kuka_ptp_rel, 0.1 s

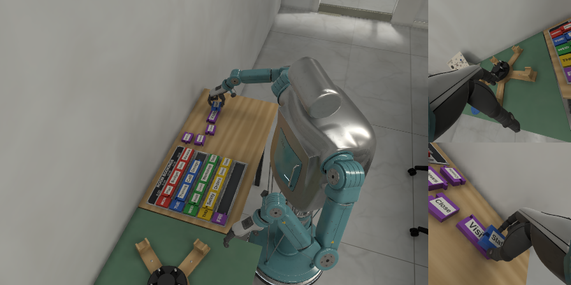R joints -46 45 45 93 63 -41 -2, 231 -652 67, 0 0 -100, 89 -45 0, 29, tips 15 16 124, 15 76 126, 7 44 64. L joints 20 27 -10 140 22 -110 29, 402 238 227, 0 0 -100, -100 0 0, 96, tips 15 12 123, 21 -106 124, 4 -106 125. Torso joints 374. Base. Camera 655 804 1450, -18 -64 -75, -96 29 -2

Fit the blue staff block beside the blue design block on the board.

R: PTP_REL {A1 2.67, A2 -1.40, A3 -2.59, A4 4.54, A5 -6.91, A6 -3.22, A7 6.80}
R: GRIP(13.5)
L: PTP_REL {A1 -0.05, A2 0.02, A3 0.03, A4 0.03, A5 0.01, A6 0.02, A7 0.00}
